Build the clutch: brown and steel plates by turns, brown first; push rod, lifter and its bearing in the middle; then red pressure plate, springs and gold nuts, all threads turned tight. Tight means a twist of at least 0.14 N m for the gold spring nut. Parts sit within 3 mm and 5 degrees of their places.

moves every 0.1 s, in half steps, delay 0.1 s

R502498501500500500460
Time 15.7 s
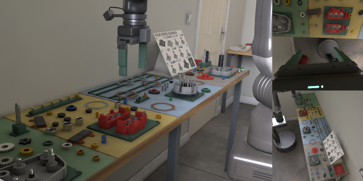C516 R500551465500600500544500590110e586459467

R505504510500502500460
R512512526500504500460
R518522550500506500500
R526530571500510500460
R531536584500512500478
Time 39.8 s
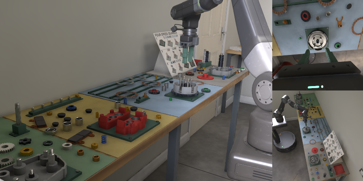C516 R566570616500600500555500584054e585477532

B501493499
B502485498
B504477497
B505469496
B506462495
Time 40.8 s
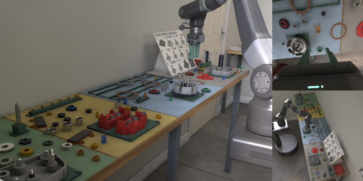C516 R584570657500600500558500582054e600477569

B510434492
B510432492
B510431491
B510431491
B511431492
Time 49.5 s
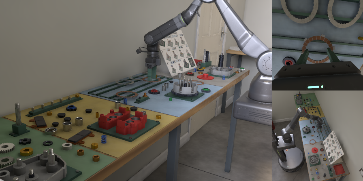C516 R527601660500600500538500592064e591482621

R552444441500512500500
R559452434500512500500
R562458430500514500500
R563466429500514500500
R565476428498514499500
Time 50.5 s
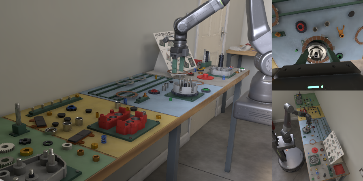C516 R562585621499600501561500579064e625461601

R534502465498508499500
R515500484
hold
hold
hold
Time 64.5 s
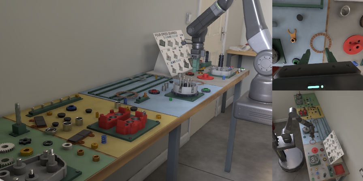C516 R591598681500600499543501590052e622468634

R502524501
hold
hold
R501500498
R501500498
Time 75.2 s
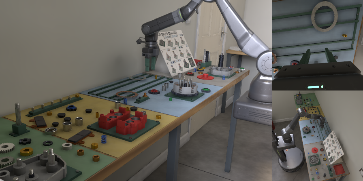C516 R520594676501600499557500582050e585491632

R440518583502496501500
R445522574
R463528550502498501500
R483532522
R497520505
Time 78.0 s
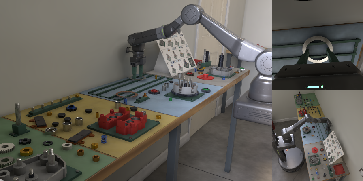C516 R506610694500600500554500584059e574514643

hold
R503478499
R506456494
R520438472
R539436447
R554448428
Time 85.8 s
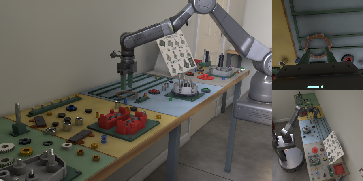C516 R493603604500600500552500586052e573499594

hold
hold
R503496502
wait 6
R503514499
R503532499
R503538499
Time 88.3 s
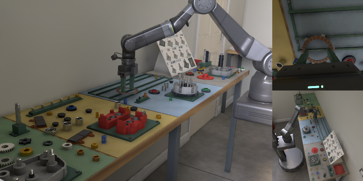C516 R496602605500600500552500586064e577493594

R588452514500506500500
R595460516500506500500
R595464516500506500500
R596466514501506498500
R597468515501506498500
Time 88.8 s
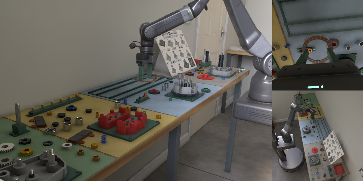C516 R520590609499600500556500583064e597476597

R599476516498506499500
R599484516498506499500
R600492514500506500500
R602498516501506498500
R599500516501506498500
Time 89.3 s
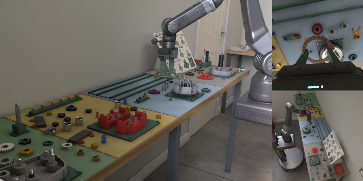C516 R547585613499600500561501580064e617464599

R593502515500504500500
R573502512500504500500
R550500508
R524500503
hold
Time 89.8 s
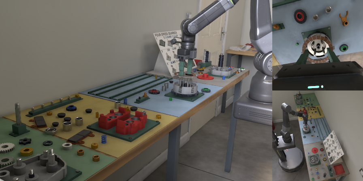C516 R566586616499600500563500577064e628460600

hold
hold
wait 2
R500500500
hold
R500500500
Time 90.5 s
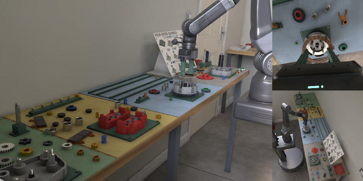C516 R566586616500600500563500577064e628460600

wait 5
R501512498500502500500
R501526498498504499500
R501540498
R503544499
R503536499
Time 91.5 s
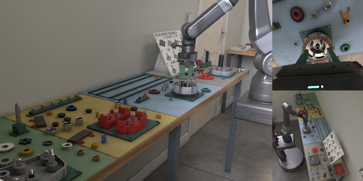C516 R566593616500600499565500576064e621463600

R502524501
R502516501
R502512501
hold
hold
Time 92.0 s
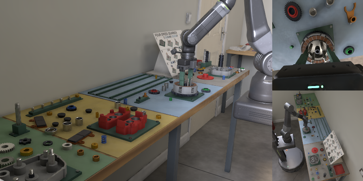C516 R566599616500600499565500576064e616464600

hold
R503500499502500501495
hold
R500498500500500500495
R500498500
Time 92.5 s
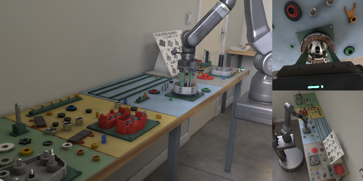C516 R566599616500600500565500576064e616464600

hold
hold
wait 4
R502478501
R500456500
R488436492
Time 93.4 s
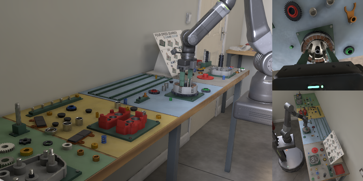C516 R566596616500600500565500576059e620463600

R467430481500498500463
R438456467500496500500
R415490455500494500500
R404510450500494500500
R402516449500494500500
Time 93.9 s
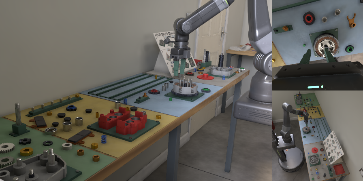C516 R550585607500600500562500578025e615465596

R404520450500494500500
R407522449499494502500
R408526450499494502500
R410528452499494502500
R412530453499494502500
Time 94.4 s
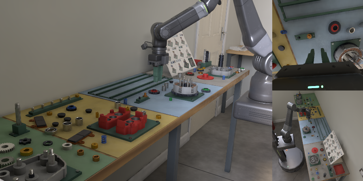C516 R524592593501600500558499582022e595478588

R417532456499494502500
R445536471
R475536487
R495522497
hold
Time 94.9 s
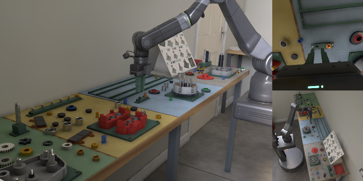C516 R508602585501600500555500583022e583489584

hold
hold
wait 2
R504496500
hold
R503498499500498500500
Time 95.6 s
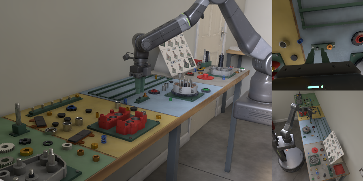C516 R508602585500600500555500583022e583488584

R502498501
R502498501500500500500
hold
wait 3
R503510499
R504522498
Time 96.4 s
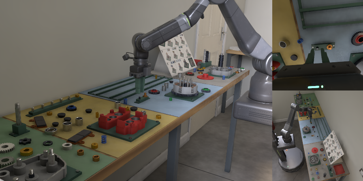C516 R508603585500600500555500584022e583489584

R504526498
R503522499
R502512501
hold
R504498500
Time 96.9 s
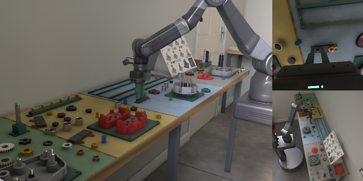C516 R508608584500600500555500584022e581491583

R504498500500500500478
hold
hold
hold
hold
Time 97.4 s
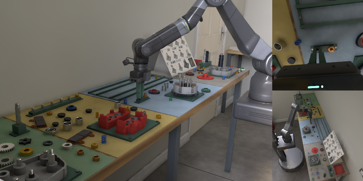C516 R508608584500600500555500584007e581491583

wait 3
R502482501
R503462502
R518438509
R536426518
R560434532
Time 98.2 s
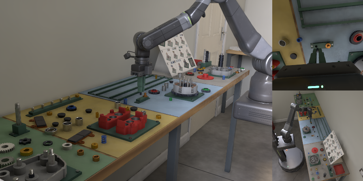C516 R512596586500600500554500584007e588484585

R580452542
R588460547
R590460546
R591464547
R593468548
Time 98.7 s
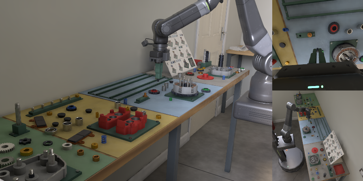C516 R537584600500600500554500584007e608469593

R593476551
R593486551
R595496549
R590500546
R571502538
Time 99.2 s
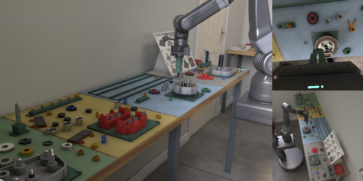C516 R560582612500600500554500584007e627461599

R548502526
R523500512
R508500503
hold
hold
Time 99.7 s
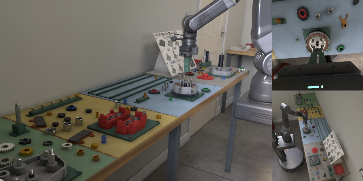C516 R566582616500600500555500584007e631459600

hold
hold
hold
R500500500
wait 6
R502516501
R501532503
R501542503
R502542501
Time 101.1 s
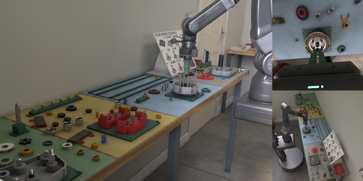C516 R566587616501600500555500584007e626461600

R503532499
R503522499
R502520501
R502522501
R502514501
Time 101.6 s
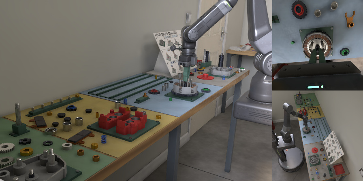C516 R566595616500600500555500584007e619463600

hold
hold
R502498501500500500510
R502498501500500500509
hold
hold
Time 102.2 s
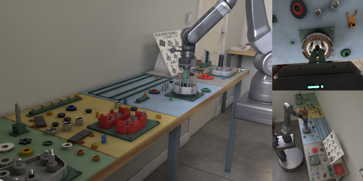C516 R566596616500600500555500584016e619463600

hold
hold
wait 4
R500480500
R497458498500500500508
R478448490
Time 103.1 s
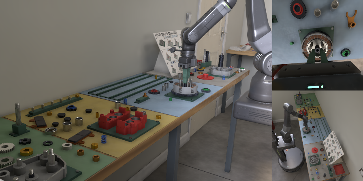C516 R565592616500600500555500584016e622462600

R451450480
R424472470
R408496462
R402512461
R402518461
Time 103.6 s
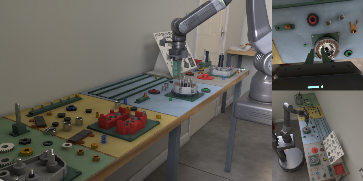C516 R547586608501600500554500584024e613466596

R403522462
R403526462
R407532464
R416534465
R446538477
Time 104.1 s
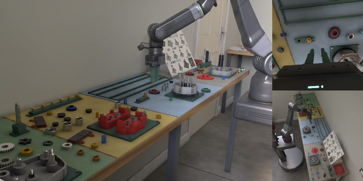C516 R521594598501600500555499584024e592480590

R478538490
R494522498
hold
hold
R504498500
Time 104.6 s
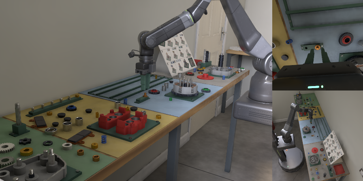C516 R515600595501600500555500584024e587484589

hold
hold
hold
hold
hold
hold
R504496500
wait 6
R502514501501500503500
R502530501
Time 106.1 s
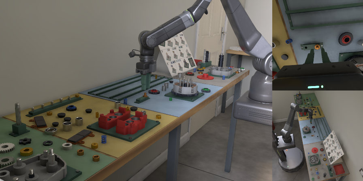C516 R515601595500600500555500584024e587484589

R501534498
R501530498
R502516501
hold
hold
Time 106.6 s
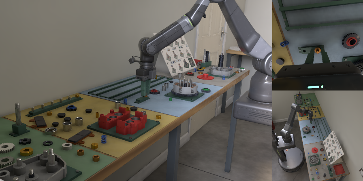C516 R515607595500600500555500584024e584487589

R503498499500500500476
hold
hold
hold
hold
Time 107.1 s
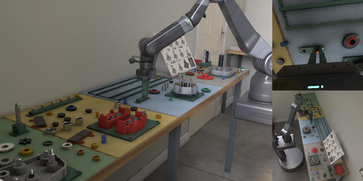C516 R515607595500600500555500584009e584487589

hold
R502480501
R506460502
R521438509
R538424515
R565428525
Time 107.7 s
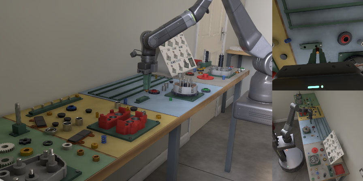C516 R519595597499600500554500584009e592479590

R584442532
R592452538
R594458539
R597468538
R601480539
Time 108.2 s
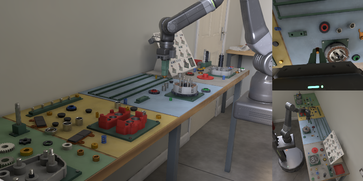C516 R543583607499600500555500584009e614465596

R601490539
R596498540
R575502532
R551502521
R527502510
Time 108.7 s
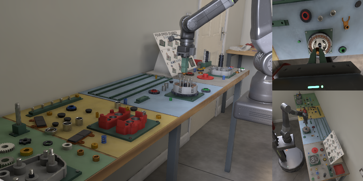C516 R566582616499600500555500584009e630460600

R509500504500498500500
hold
R500500500500500500500
hold
hold
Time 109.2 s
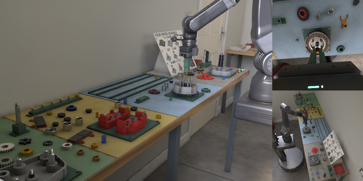C516 R566583616500600500554500584009e631459600

hold
hold
hold
hold
R500500500
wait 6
R500512500
R501526498
R503538499
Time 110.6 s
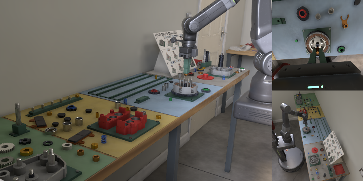C516 R566586616500600500554500584009e628460600

R502540501500500500500
R502532501
R502520501
R503516499
R500514500
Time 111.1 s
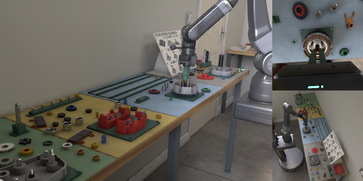C516 R566594616500600500554500584009e621463600

R500508500
R502502501
hold
hold
R502500501500500500510
R502500501500500500509
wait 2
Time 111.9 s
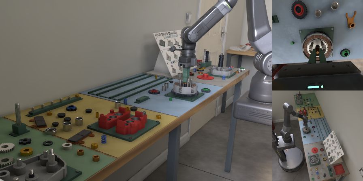C516 R566595616500600500554500584009e620463600

hold
hold
R501498498
hold
hold
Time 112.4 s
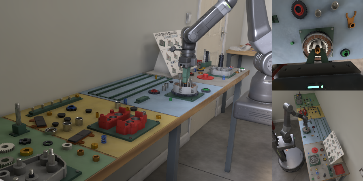C516 R566595616500600500554500584018e620463600

hold
R502478501
R504458505500500500514
R517448530
R529450559
R538466581
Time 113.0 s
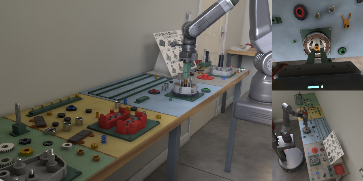C516 R569585622500600500554500584018e630460602

R544484595
R545494600
R547496601
R547498601
R547498601
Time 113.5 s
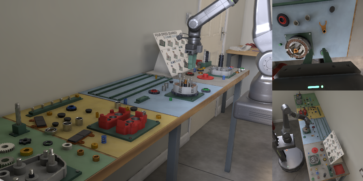C516 R579582646500600499554501584032e634459610

R547500601
R547500601
R547500601
R547500601
R545500603
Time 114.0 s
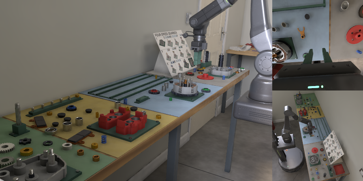C516 R591582674500600499554501584032e633461622

R545500603
R545500600
R545500600
R545500600
R545500600
